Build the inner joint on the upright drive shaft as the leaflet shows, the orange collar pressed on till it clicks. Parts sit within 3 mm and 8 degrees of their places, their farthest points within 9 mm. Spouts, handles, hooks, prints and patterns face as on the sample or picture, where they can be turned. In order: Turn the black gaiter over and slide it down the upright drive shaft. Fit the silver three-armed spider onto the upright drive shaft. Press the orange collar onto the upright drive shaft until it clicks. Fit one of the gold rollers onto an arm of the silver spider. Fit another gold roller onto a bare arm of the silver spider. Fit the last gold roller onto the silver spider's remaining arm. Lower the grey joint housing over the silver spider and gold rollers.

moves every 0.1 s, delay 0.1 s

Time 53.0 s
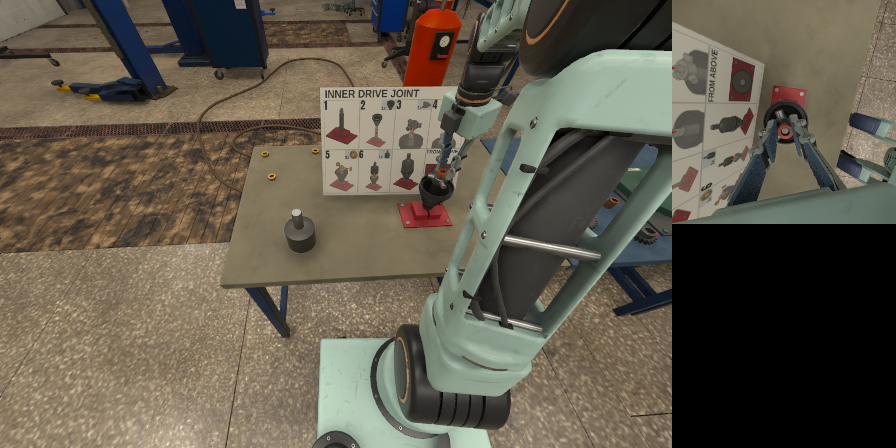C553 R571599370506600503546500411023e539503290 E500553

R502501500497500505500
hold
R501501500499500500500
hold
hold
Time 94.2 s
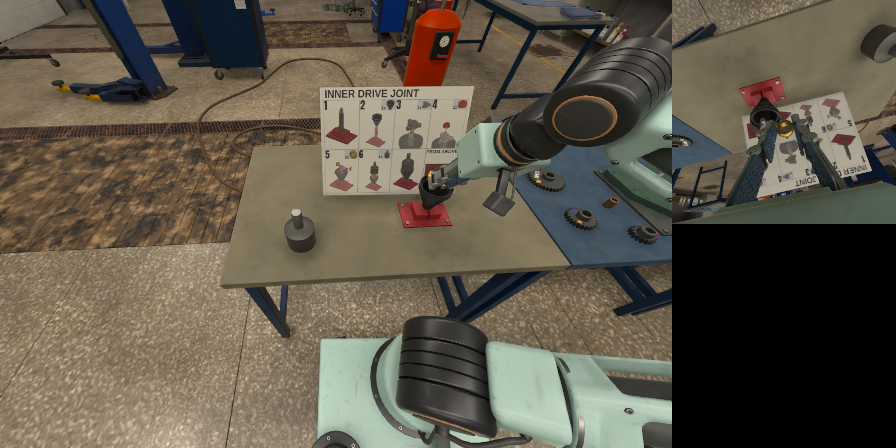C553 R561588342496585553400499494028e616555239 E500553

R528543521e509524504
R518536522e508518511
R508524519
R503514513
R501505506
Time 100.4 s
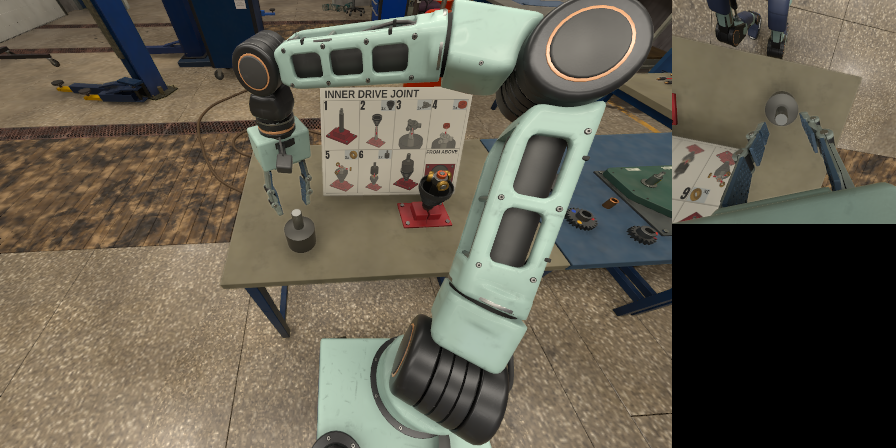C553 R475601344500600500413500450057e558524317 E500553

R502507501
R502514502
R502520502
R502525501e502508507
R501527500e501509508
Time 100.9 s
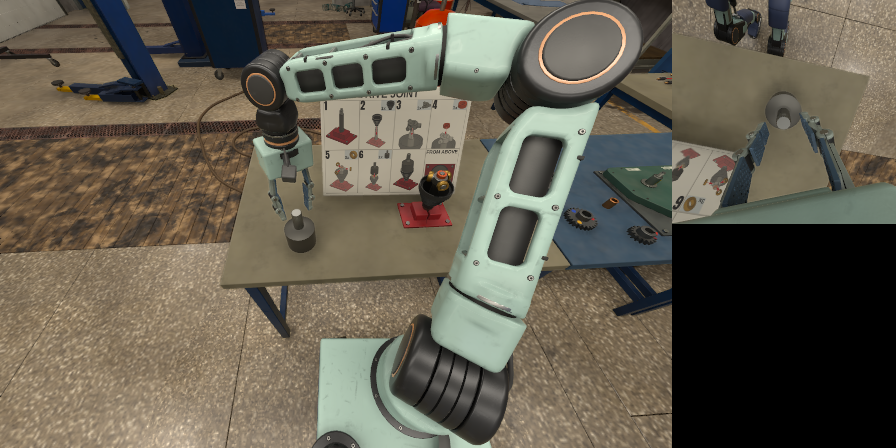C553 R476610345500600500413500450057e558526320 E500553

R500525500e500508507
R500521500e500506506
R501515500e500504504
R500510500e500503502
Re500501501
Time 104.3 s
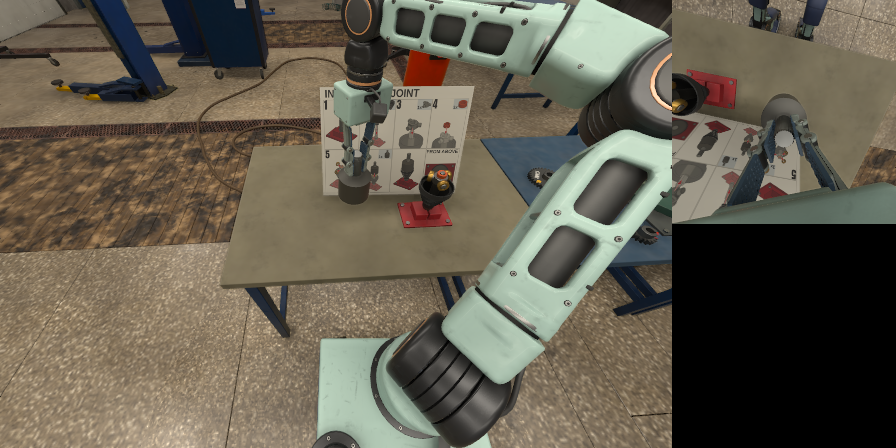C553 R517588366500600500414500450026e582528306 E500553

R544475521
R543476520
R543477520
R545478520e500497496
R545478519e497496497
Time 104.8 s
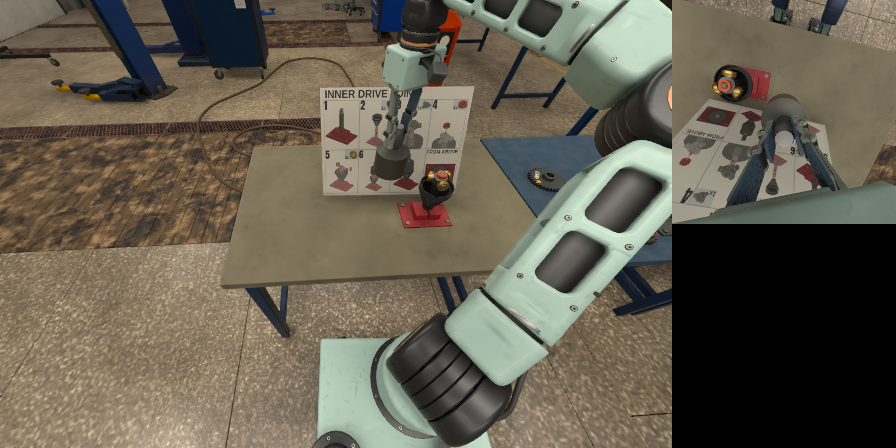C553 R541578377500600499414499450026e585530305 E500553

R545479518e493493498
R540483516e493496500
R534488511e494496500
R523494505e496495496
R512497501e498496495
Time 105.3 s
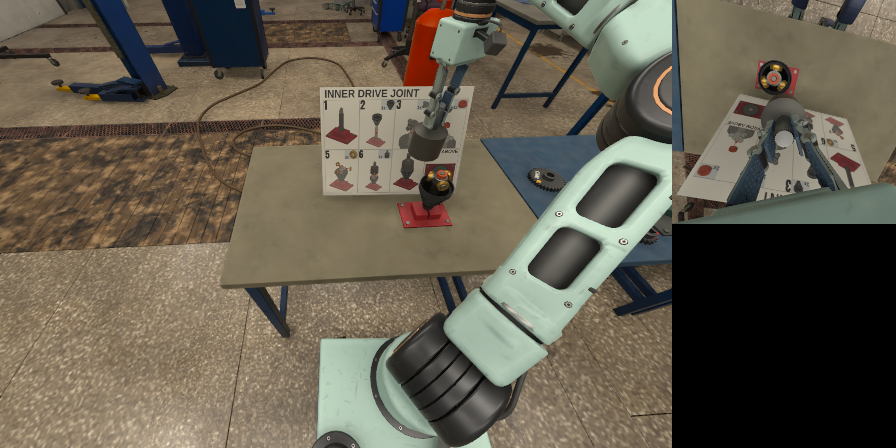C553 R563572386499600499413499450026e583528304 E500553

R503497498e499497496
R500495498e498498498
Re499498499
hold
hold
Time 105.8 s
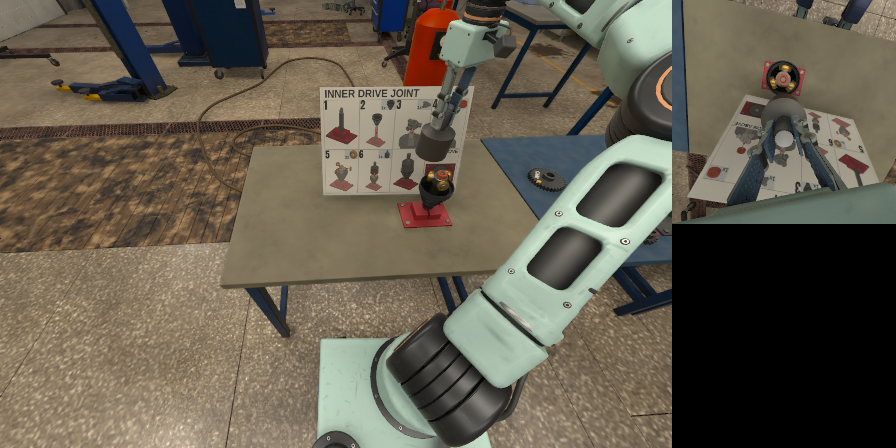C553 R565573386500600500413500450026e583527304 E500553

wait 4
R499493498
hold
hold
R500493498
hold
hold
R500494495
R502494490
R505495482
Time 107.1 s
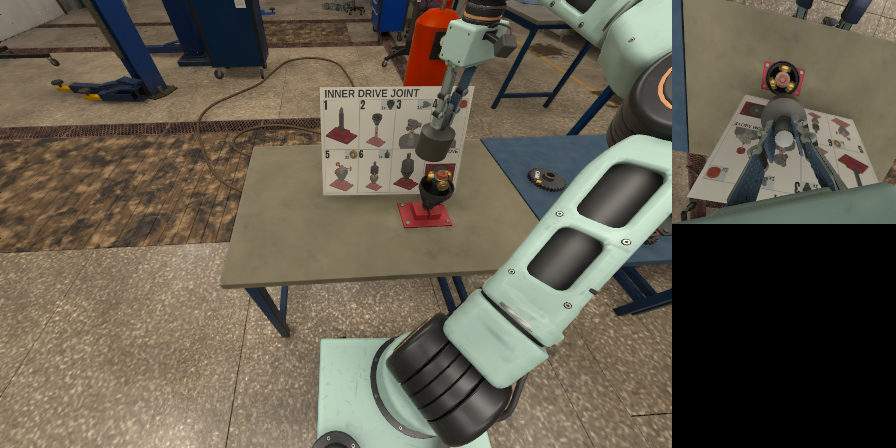C553 R565573385500600500413500450026e584527301 E500553

R507496476
R508496472
R508497472500500500500
R506498477e509496477
R504500482
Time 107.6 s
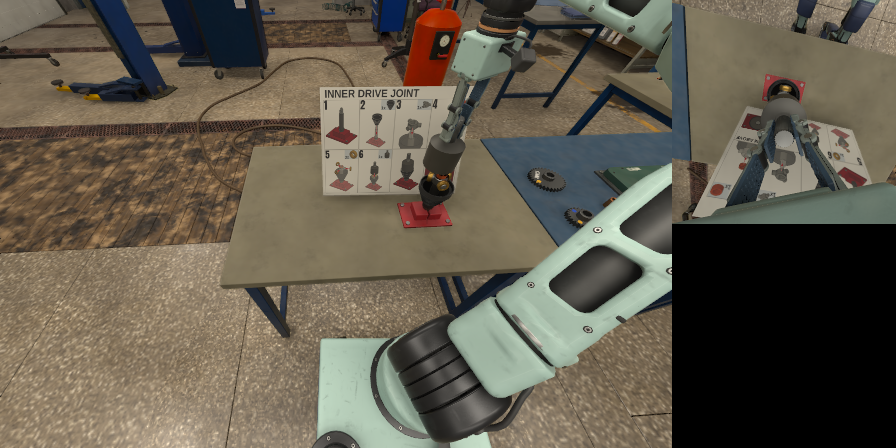C553 R569575372500600500413500450026e589523287 E500553

R502501491
R501501496
R500500498
R500498498
R500495499
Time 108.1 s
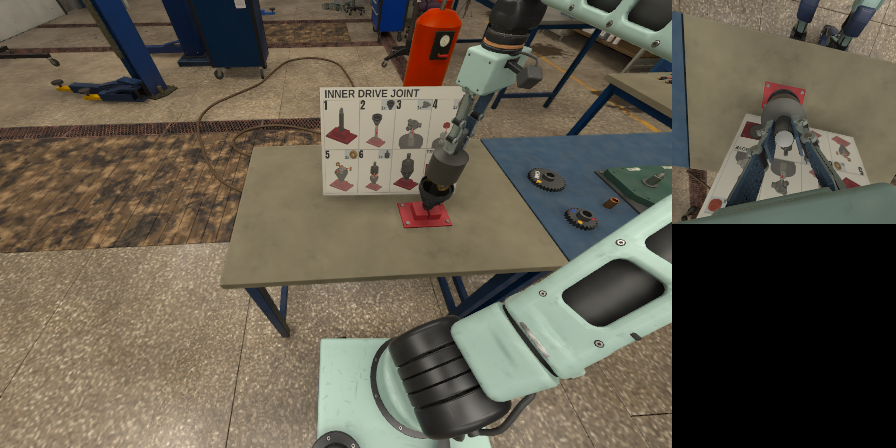C553 R570579368500600500413500450026e591523285 E500553

hold
hold
R500495499500504500500
R500497499500511500500
R500498499500516500500
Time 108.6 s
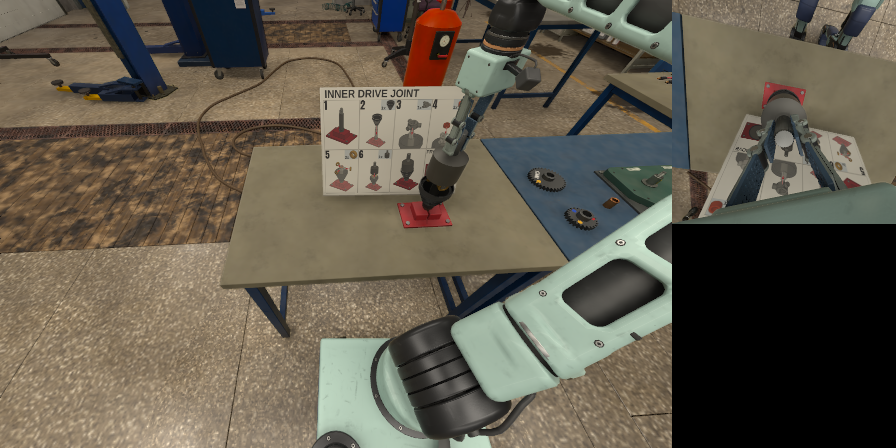C553 R570579369500600500411500454026e590522285 E500553

R500499499500517500500
R500497499500517499500
R499495499500517499500
R499495499500517500500
R500497499501517500500
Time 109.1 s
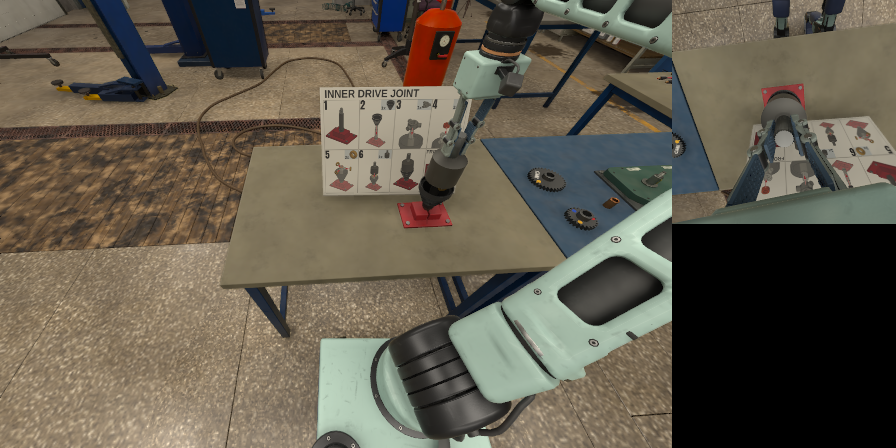C553 R570581369500600499401500486026e587519283 E500553

R500498499500517500500
R500498499500517499500
R500499499500518499500
R500493499500495501500
hold
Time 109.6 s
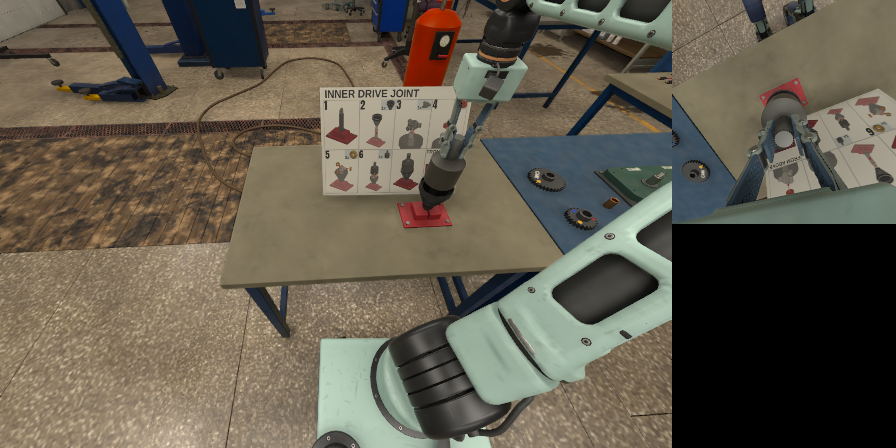C553 R570584369500600500401501513026e584517283 E500553

hold
hold
hold
hold
R499495499
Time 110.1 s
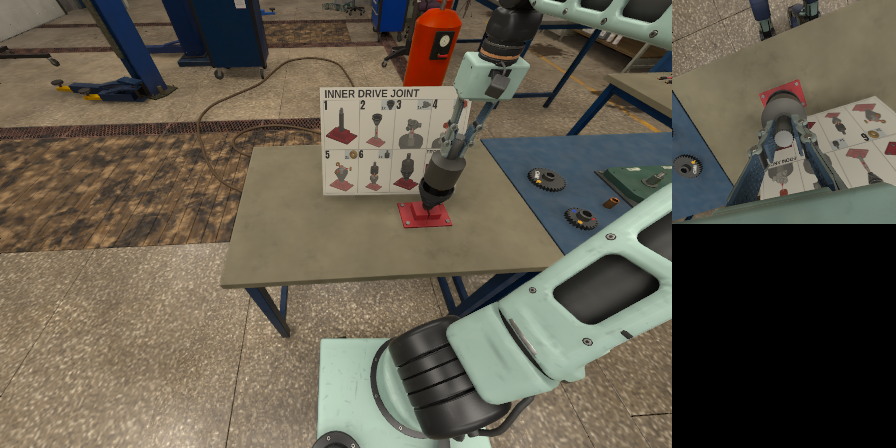C553 R570582369499600500400499502026e585517283 E500553

R499497499500498500500
R499501498500495500500e505504500
R499503498501494500500
R499505499500495500500
R499504499500495500500
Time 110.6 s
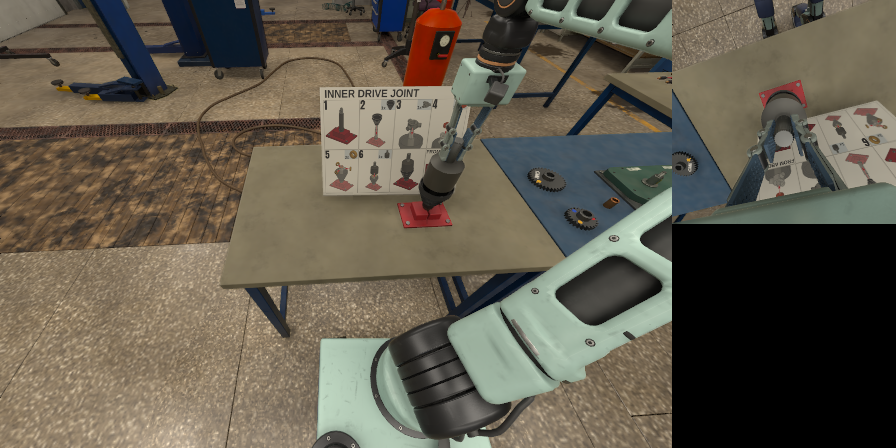C553 R570586369500600500400500496026e586519283 E500553

R499505499500496501500
R499504499500498501500
R499506499
R499510499
R499511498
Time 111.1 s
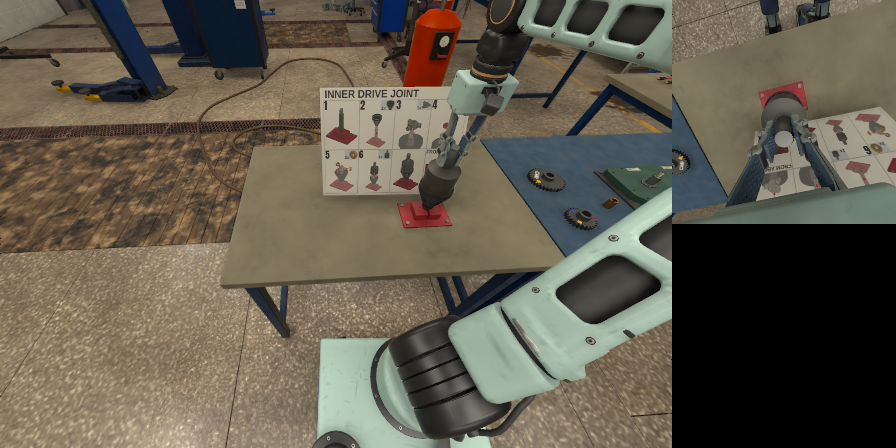C553 R570590369501600500400501492026e587519284 E500553

R499513498
R499516498
R500517498
hold
hold
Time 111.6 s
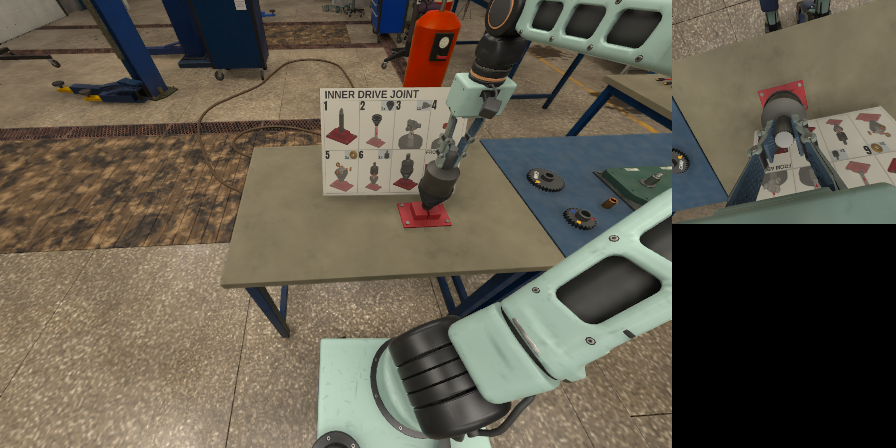C553 R570590370501600501400501492026e588519284 E500553

R499510498
R499508498498500501516
R499506498
R500501499499500501518e504503502
R501494500e503501501
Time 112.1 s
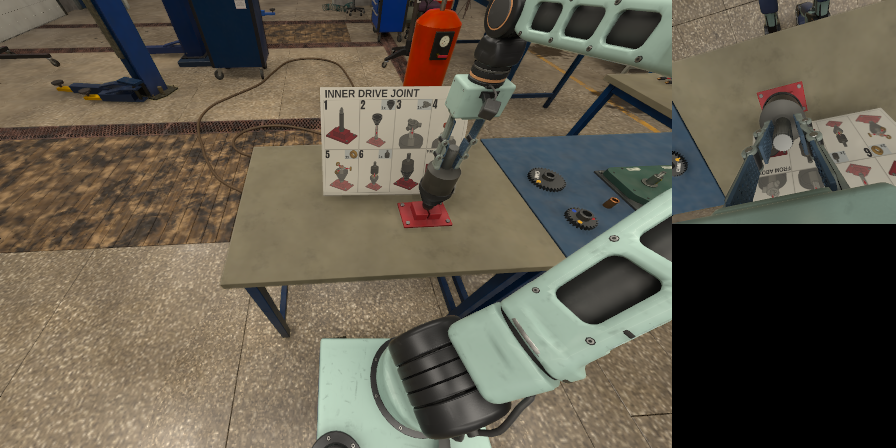C553 R570591369500600500400500492046e588520284 E500553

R501489500500500500510e499499500
R500480499
R500471498500500500518
R499466493
R497464487500500500519
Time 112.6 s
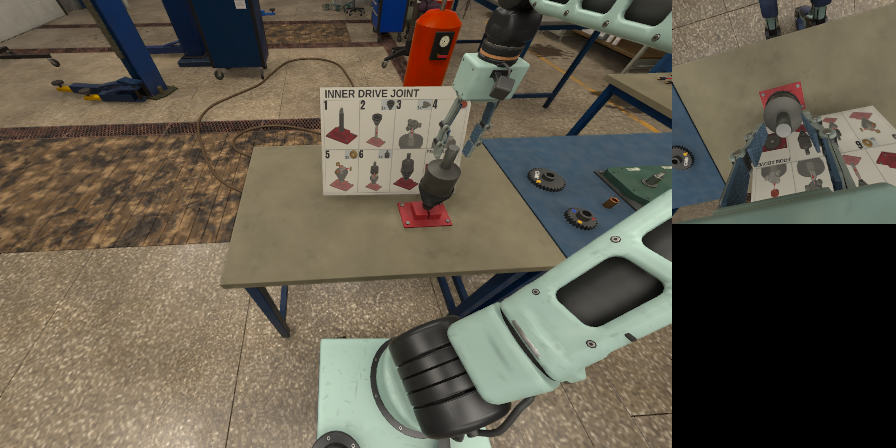C553 R569578367500600500400500492070e585517282 E500553

R494466479e492488483
R492472476499500500510
R494480480
R496487487
R499494494500500500500
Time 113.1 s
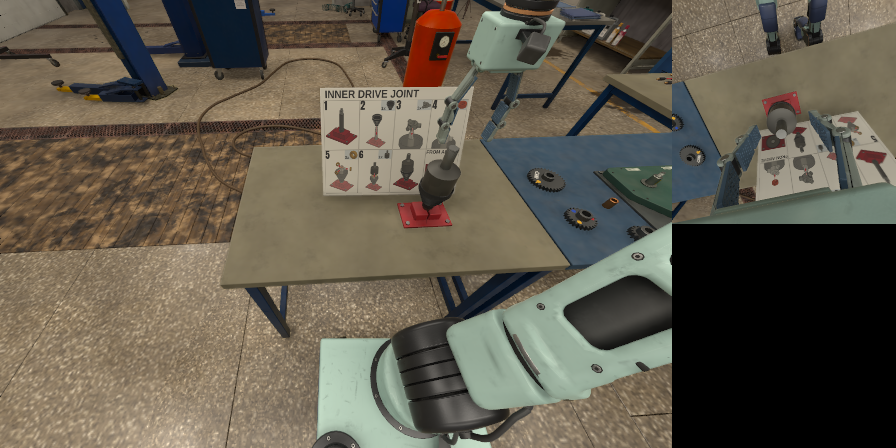C553 R566565357500600500400500492085e581511273 E500553

R499499498
hold
hold
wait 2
R501500500
R501501501
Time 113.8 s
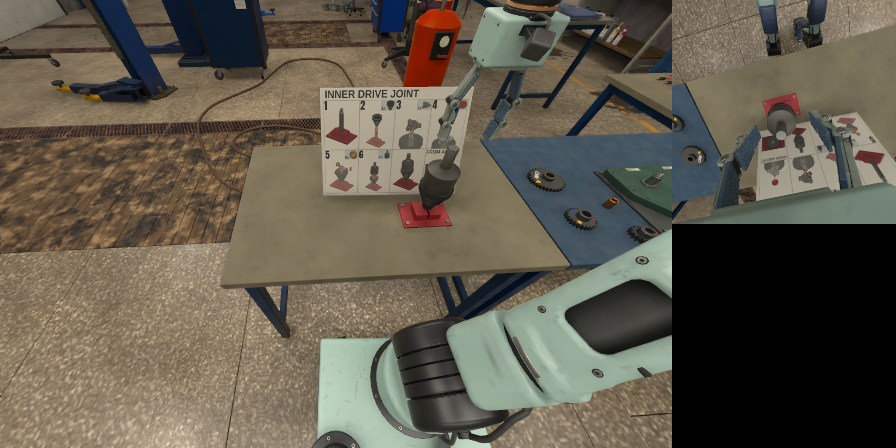C553 R566565357500600500400500492085e580511272 E500553

R501501501
hold
hold
hold
hold
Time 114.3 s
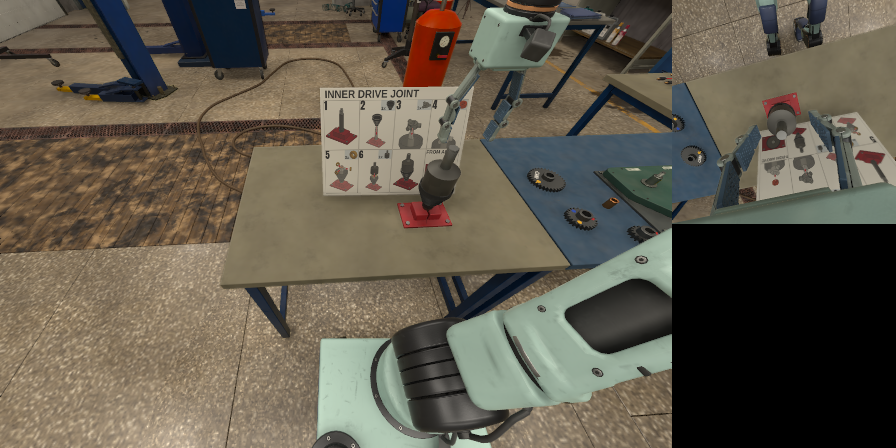C553 R566565357500600500400500492085e580511272 E500553

hold
hold
hold
hold
hold
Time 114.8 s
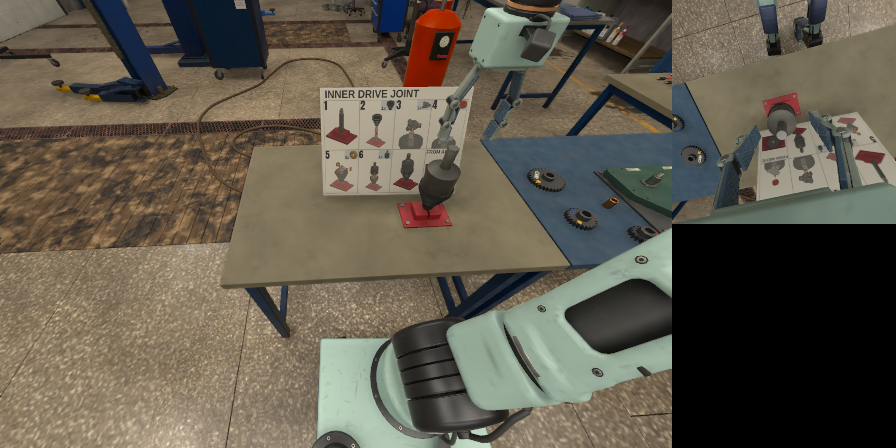C553 R566565357500600500400500492085e580511272 E500553

done
